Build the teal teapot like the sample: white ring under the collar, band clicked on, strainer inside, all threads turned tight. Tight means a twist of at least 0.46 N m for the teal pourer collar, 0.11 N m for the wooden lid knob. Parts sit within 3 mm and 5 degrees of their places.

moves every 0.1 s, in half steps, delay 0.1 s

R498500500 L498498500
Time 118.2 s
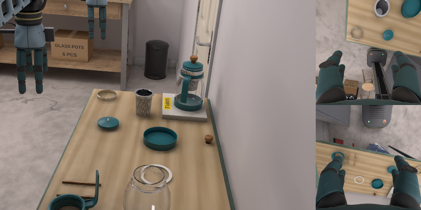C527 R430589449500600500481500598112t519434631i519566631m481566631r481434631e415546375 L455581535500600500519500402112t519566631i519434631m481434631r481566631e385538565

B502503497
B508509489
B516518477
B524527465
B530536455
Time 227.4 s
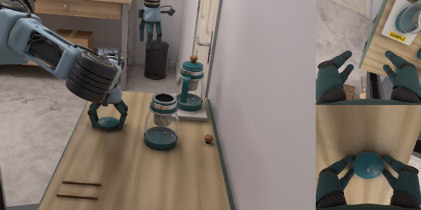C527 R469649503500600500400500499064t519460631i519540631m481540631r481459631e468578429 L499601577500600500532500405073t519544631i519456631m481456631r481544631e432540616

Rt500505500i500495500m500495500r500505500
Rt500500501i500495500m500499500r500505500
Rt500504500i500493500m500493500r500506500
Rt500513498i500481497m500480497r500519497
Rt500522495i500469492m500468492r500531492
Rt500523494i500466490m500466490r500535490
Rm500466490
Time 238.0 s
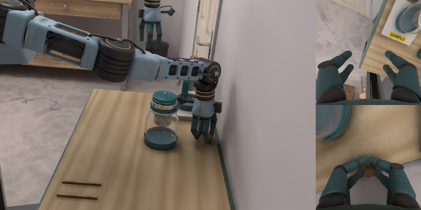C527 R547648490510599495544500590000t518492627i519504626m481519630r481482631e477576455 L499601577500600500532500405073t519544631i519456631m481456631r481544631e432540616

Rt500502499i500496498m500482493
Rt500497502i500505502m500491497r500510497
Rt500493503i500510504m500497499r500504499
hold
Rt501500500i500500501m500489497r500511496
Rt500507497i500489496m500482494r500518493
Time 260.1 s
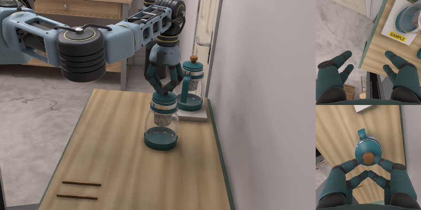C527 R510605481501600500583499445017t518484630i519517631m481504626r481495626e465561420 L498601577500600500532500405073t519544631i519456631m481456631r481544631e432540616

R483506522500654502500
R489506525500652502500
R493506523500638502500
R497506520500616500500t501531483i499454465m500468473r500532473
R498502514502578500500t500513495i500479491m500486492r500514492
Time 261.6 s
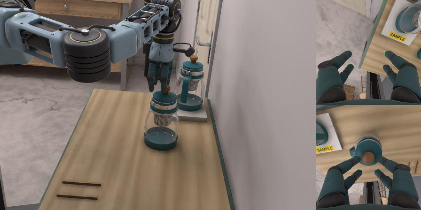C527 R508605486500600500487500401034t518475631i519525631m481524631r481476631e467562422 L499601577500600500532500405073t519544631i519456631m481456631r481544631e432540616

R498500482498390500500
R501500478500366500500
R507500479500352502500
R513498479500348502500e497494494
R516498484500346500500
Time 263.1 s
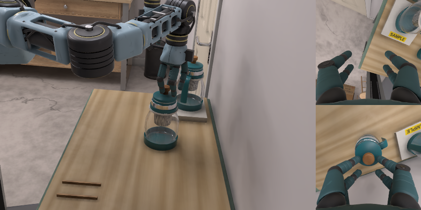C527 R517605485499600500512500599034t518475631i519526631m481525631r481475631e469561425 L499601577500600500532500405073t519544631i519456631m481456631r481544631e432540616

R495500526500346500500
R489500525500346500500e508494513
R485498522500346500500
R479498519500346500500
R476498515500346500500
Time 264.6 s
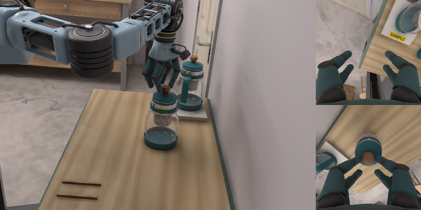C527 R509605489500600500432500427022t518482632i519520632m481517631r481482631e468561424 L499601577500600500532500405073t519544631i519456631m481456631r481544631e432540616

Rt500507496i500486494m500489495r500511495
Rt500522487i500464478m500470481r500529481
Rt501534476i500451458m500459463r500540463
R498500500t501535475i500451456r500535466
Rt500537475i500449454m500463465r500536466
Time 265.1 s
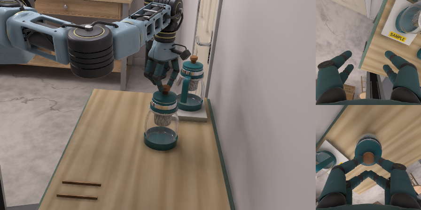C527 R509605488500600500433500426018t519484629i519518631m481505626r481495625e468561424 L499601577500600500532500405073t519544631i519456631m481456631r481544631e432540616

Rt499536476
Ri500449453
R500502502500518500500
R505506507500546500500
R511508509500584500500
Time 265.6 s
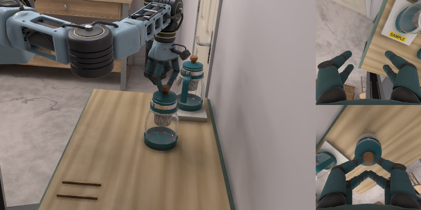C527 R510605489500600500427500432017t518484629i519518631m481504626r481495626e469561425 L499601577500600500532500405073t519544631i519456631m481456631r481544631e432540616

R517508510500618500500e510498515
R519506507500640498500
R524506503500652498500
R523506497502656498500
R521506491502656498500
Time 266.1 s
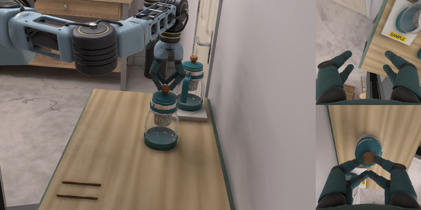C527 R514606490499600499404500528017t517484629i519518631m481504626r481495626e471561428 L499601577500600500532500405073t519544631i519456631m481456631r481544631e432541616

R518506486502656498500
R516506482500656498500e498502498
R511506477500656498500e495498491
R507506475498656498500
R501506474498656498500
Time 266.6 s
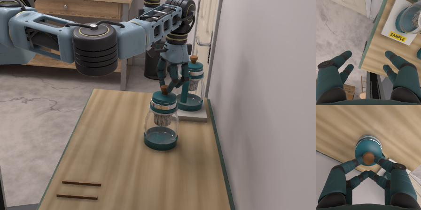C527 R517606486499600500469500595017t517484629i519518631m481504626r481495626e470561427 L498601577500600500532500405073t519544631i519456631m481456631r481544631e432540616

R495506473498656498500
R489506474498656498500
R485506478498656498500e486504480
R480506481498656498500e486502480
R478506485498656500500t502536477r500536466e488498482
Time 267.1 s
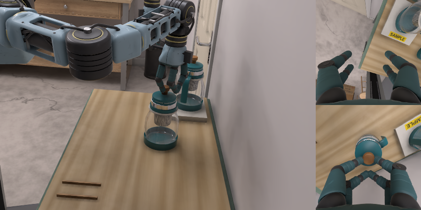C527 R516606482500600500570500571017t517484629i519518631m481504626r481495626e467562423 L498600577500600500532500405073t519544631i519456631m481456631r481544631e432540616

R475506491500656500500e490498485
R472506496500656500500
R471506502500658500500
R473506509500658502500
R476506513500656502500
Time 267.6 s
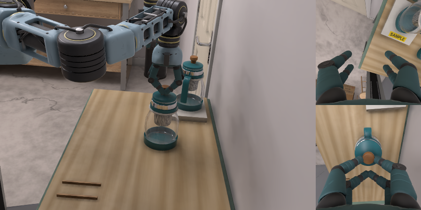C527 R511606481501600501592499460017t520484629i519517631m481504626r481495626e465562420 L498601577500600500532500405073t519544631i519456631m481456631r481544631e432540616

R480506517500656502500
R483506522500656502500e507502509
R487506524500656502500e509500511
R493506523500644502500
R497506520502624502500t499535478i500451455m500465467r500535468
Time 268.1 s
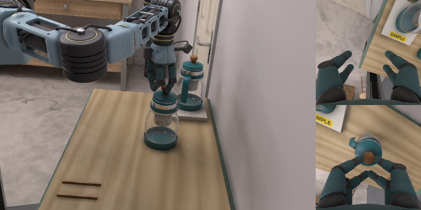C527 R508606485501600499511499401017t520484629i519517631m481504626r481495626e466562421 L498601577500600500532500405073t519544631i519456631m481456631r481544631e432540616

R500504514502590500500t499518492i500470484m500480487r500520487
R501500508502552500500t501500500i500501500m500501500r500499500
R499498504t501498500i500502500m500502500r500498500
Rt501496500i500504500m500504500r500496500
R498498500t500493500i500505500m500511502r500490502
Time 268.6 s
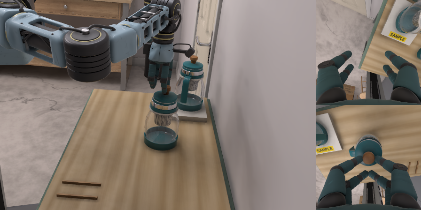C527 R508606487500600500480500402024t520481630i519521631m481508627r481492626e467562423 L499601577500600500532500405073t519544631i519456631m481456631r481544631e432540616

Rt499492501i500505500m500513504r500487504
Rt499497501i500503500m500513504r500487504
Rm500509503r500491503
R496498499500494500500m500506501r500494501
R497498494500470500500
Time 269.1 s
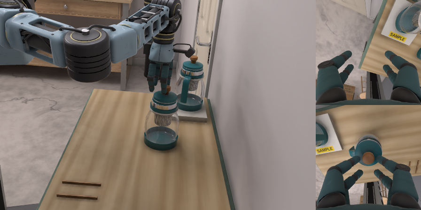C527 R508605486500600500482500402034t519475631i519525631m481523631r481477631e467562423 L499601577500600500532500405073t519544631i519456631m481456631r481544631e432540616

R497498490500440500500
R498498484500404500500m500501500
R501498480500378500500e495496493
R505498478498362500500e495496493
R509498479498356500500e497496496
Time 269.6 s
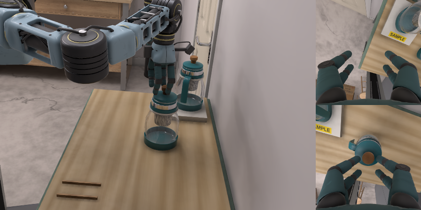C527 R509605483500600500543500410034t519475631i519525631m481524631r481476631e466562421 L499600577500600500532500405073t519544631i519456631m481456631r481544631e432540616

R512500483500354500500e500498500
R518500486500354500500e502500502
R519498490500354500500e505500507
R521498495500354500500e509498511
R520498501500354500500e512496516
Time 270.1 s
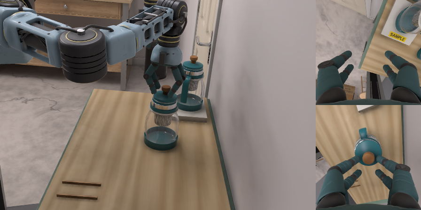C527 R512605480500600500599500490034t519475631i519525631m481525631r481476631e466562421 L499601577500600500532500405073t519544631i519456631m481456631r481544631e432540616

R521498507500354500500
R519500511498354500500
R518498515498354500500
R514500518500354500500
R509498521500354500500e513498522
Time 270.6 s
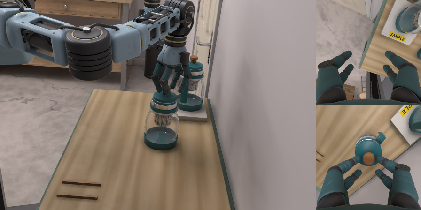C527 R517605482500600500560501580034t519475631i519525631m481525631r481476631e468562424 L499601577500600500532500405073t519544631i519456631m481456631r481544631e432540616

R503498523500352500500e514492520
R499498524500356500500
R495500522500374500500
R496498518500398500500
R495498509500432500500
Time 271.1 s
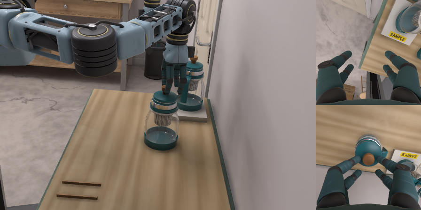C527 R517605487500600500471500596034t519475631i519525631m481525631r481476631e470561427 L499601577500600500532500405073t519544631i519456631m481456631r481544631e432541616

R495498505500462500500t500506500i500493500m500493500r500506500
R496498501500484500500t500511500i500488500m500488500r500511500
R496500501500494500500t500511500i500488500m500488500r500511501
Rt500503499i500493498m500495498r500505499
R498500502t500518491i500470484m500475486r500524487
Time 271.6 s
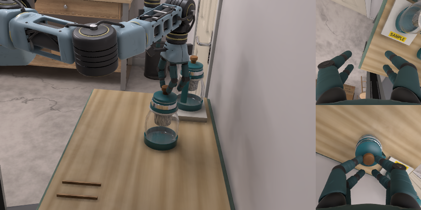C527 R517605487500600500455500589021t519482632i519519632m481513631r481486631e470561428 L499601577500600500532500405073t519544631i519456631m481456631r481544631e432541616

Rt500531480i500454464m500461468r500540468
Rt500536475i500450455m500461463r500540462
Rm500466468r500535467
Rt499537476i500449454m500464467r500537466
Rt499536476i500449453r500537465
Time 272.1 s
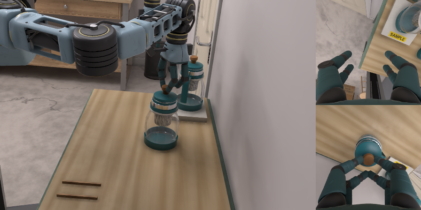C527 R517605487499600500455500589017t519484629i519517631m481504625r481495626e470561428 L499601577500600500532500405073t519544631i519456631m481456631r481544631e432541616

R498502498500512498500
R501506492500538498500
R502508486500572498500
R501508480500606498500
R499508478500630500500
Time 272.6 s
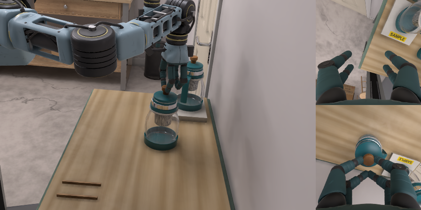C527 R517606486500600500485500599017t518484629i519517631m481504625r481495626e470562427 L498601577500600500532500405073t519544631i519456631m481456631r481544631e432541616

R495510475500644500500e492500485
R489512476498648500500
R485512478498650500500
R481514479498650500500
R478516483498650500500
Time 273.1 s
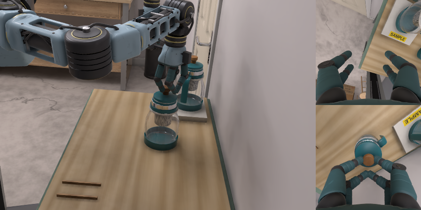C527 R516606482500600501576499565017t518484629i519517631m481504625r481495626e467562423 L498601577500600500532500405073t519544631i519456631m481456631r481544631e432541616

R474516486498650500500
R473516492498650502500e491504489
R472516496500650502500e493500491
R473514503499650504500
R475514507499642504500
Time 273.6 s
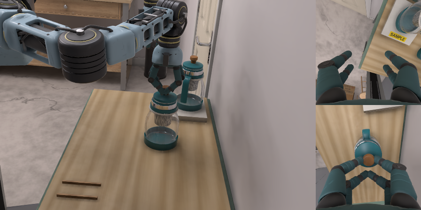C527 R511606481502600501594499466017t518484629i519518631m481504625r481495626e465562420 L498601577500600500532500405073t519544631i519456631m481456631r481544631e432541616

R479514507497624504500
R485514508497594504500
R489514505497558504500
hold
hold
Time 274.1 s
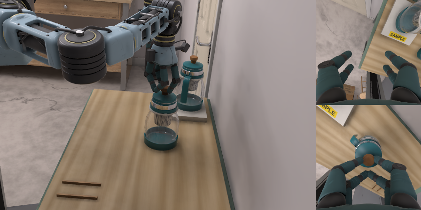C527 R509606483502600500558499418017t517484629i519518631m481504625r481495626e465563420 L498601577500600500532500405073t519544631i519456631m481456631r481544631e432541616

hold
hold
R496504499t501530482i500454466m500469474r500532474
R496496499t501513495i500479491m500487492r500514492
R496496499t500499500i500501500m500501500r500499500
R496496499t500497500i500503500m500503500r500497500
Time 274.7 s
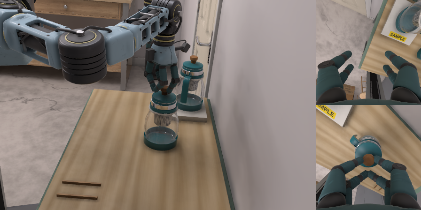C527 R509606483501600500557499418020t518483630i519519631m481505626r481493627e466563420 L499601577500600500532500405073t519544631i519456631m481456631r481544631e432541616

Rt500496500i500504500m500504500r500496500
R496496499t500493501i500506500m500513503r500489502
R496492499t501492501m500515504r500487503
R496484499t501497501m500514504r500488503
R488462500i500501500m500509503r500491503
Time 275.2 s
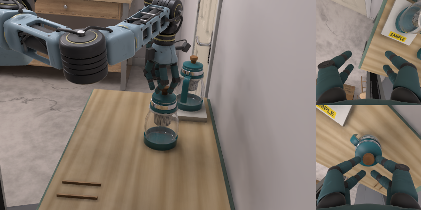C527 R509605483500600500557500418035t518474630i519525631m481518629r481482629e466562420 L499601577500600500532500405073t519544631i519456631m481456631r481544631e432541616

R471440502
R435430506m500503501
R396432507t500499500m500502500r500498500e479474475
R372436505
R366444505
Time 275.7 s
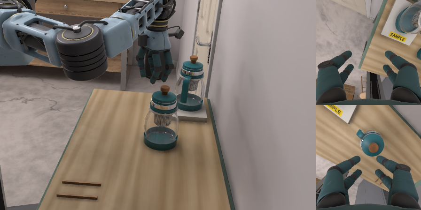C527 R496592483501600500557499418035t519474631i519526631m481525631r481475631e463558417 L499601577500600500532500405073t519544631i519456631m481456631r481544631e432541616

R385454503
R413466505
R447480503
R473490503
hold
